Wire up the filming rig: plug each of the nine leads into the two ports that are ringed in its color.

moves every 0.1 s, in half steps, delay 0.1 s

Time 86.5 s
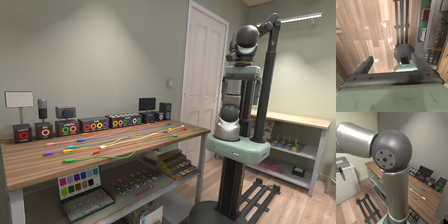C510 R568522415500600500429500571110e592454502

hold
B503500500
B510500500
B519500500
B529500500
B538500500
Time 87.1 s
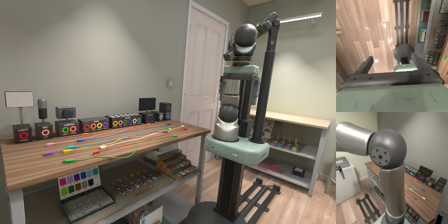C510 R564522411500600500429500571110e589454499

B546500500
B553500500
B558501500
B563501500
B566500500
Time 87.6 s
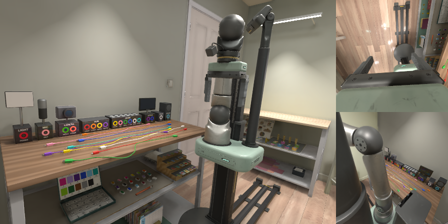C510 R545522391500600500429500571110e571454480

B568500500
B568500500
B566500500
B564500500
B561500500
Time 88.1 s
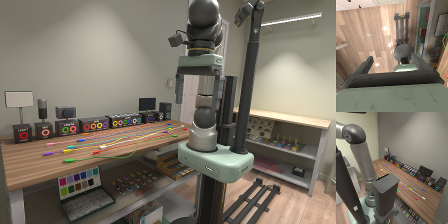C510 R518522365500600500429500571110e545454454

B556501500
B549501500
B541500500
B533500500
B525500500
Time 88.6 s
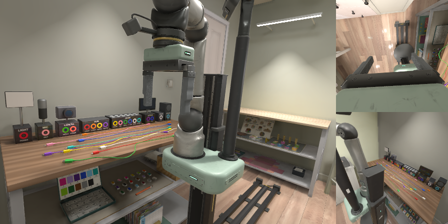C510 R499522345500600500429500571110e525454433

B516500500
hold
hold
hold
hold
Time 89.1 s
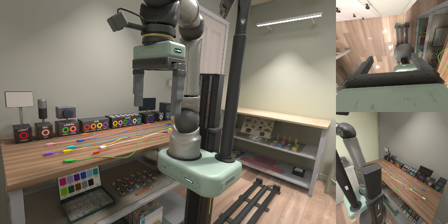C510 R495522341500600500429500571110e519454428

hold
hold
R487506520499500502460
R470514542499500502460
R456520562496500502467
R448526574495500504500
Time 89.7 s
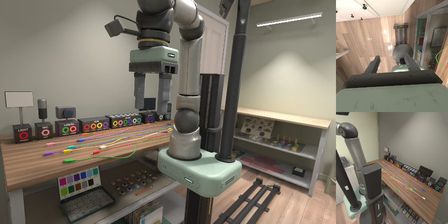C510 R491524347499600499429500571065e520453431

R446526582497500505500
R442526584497502505500
R442528584497502505500
R442528584497500505500
R443528582497500505500
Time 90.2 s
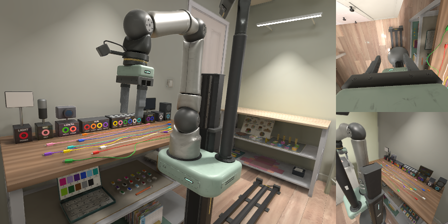C510 R476532370495600495430500571065e525452446

R443526582497500505500
R442526584497500505500
R442528584497500505500
R443528582494502506500
R443526582494502506500
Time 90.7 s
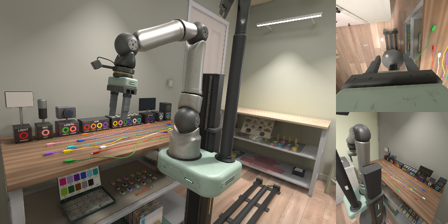C510 R459539393491599490430500571065e529453455

R443526582497500505500
R443528582497500505500
R442528584497500505500
R442528584497502505500
R441528581497502505500
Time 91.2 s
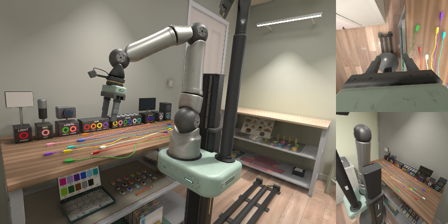C510 R444547416486598486430501571065e529453457

R443528582496500507500
R442528584496500507500
R442526584497500505500
R440526583497500505500
R441528581497500505500
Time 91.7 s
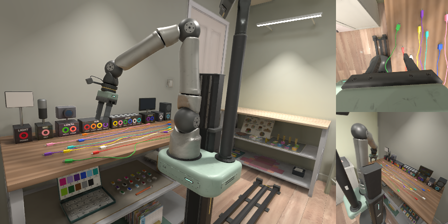C510 R428555439482597481430501572065e519453448

R442528584497500505500
R442528584498500506500
R442528584496500507500e398532468
R443528582496500507500
R440528583497500505500
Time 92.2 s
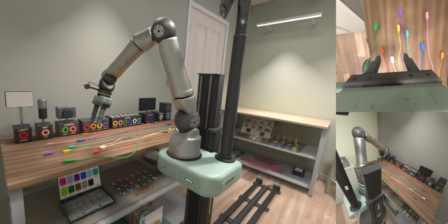C510 R412562462477595478431500572065e493458434

R443528582497502505500
R443528582496502507500
R443528582496500507500
R443530582497500505500e421556546
R444534580495500504500e426560549
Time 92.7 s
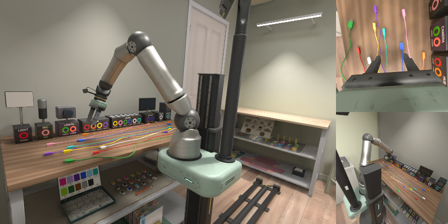C510 R396570485473593474431500572065e468470441

R446536577496500507500e436560556
R451536570497502505500
R462534554498502503500
R472528539
R487514520
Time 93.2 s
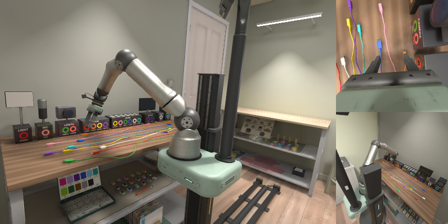C510 R383580503470591471431501573065e452486455

hold
R500500500
hold
R498504499
R493520503
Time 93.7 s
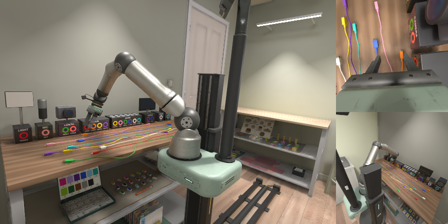C510 R382581505469591471431500573065e450489457

R486540507
R482550509
R484548509
R491538506
R497528501
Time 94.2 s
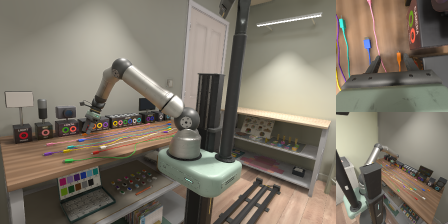C510 R378592506470591471431500573065e446495460

R500516500
R500508500e495506497
Re496504495
hold
hold
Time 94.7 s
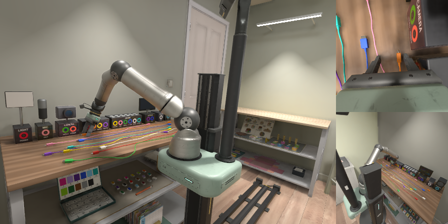C510 R378595506469591471431500573065e445498461

R500500500500500500460
R500500500500500500460
R500500500500500500460
R500500500500500500475
hold
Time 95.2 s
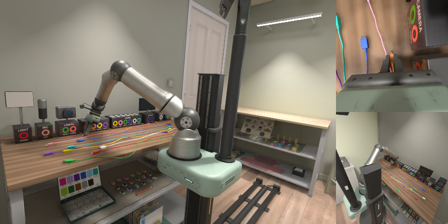C510 R378595506470591471431500573011e444498461

hold
R500498500
R501480498
R501464498500504500500
R501466498500516500500
R501478498500526500500
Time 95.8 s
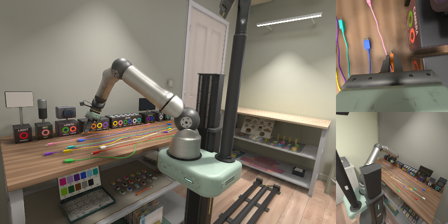C510 R378590506469591472434500575011e446495460

R499480497500532500500
R499480497500536500500
R498480496500536500500
R498480496500536500500e510484463
R496482495500536500500e507486461
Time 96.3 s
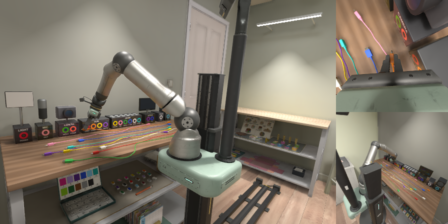C510 R378584505461591483460500592011e449489453

R496482492500534500500e507488464
R493482493500536500500
R489486491500536500500
R488490489500536500500
R488492489500536500500
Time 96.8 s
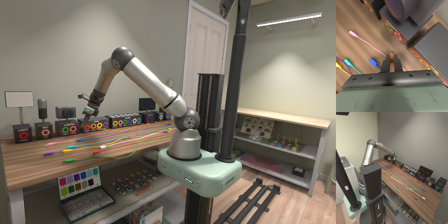C510 R376580503458591497494500600011e451486443

R486496486500536500500
R484500487502536501500
R483504489500536500500
R482506491500536500500
R483508493501534498500e481534456
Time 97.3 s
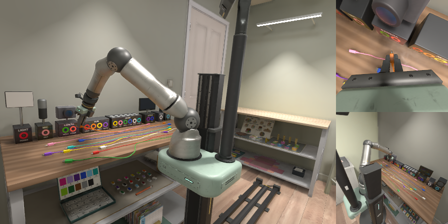C510 R372580500459591512528500596011e450488432

R482508495500534500500e480538458
R482510498500536500500
R484512502500536500500
R486512503500536500500
R488514507500534500500
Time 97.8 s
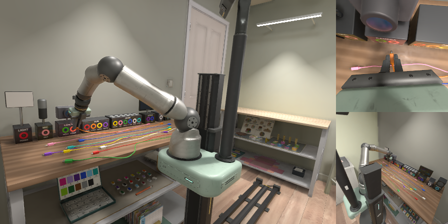C510 R368582500466591525558500581011e445499422

R486516510500524500500
R487518513500514500500
R493512510
hold
hold
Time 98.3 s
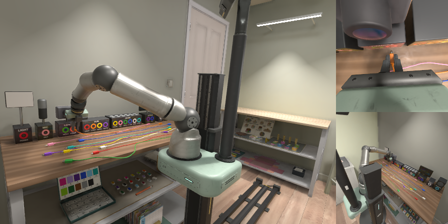C510 R365586502470591530571500571011e441507420

R498500499
hold
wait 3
R497500505
R492500509
R491502511
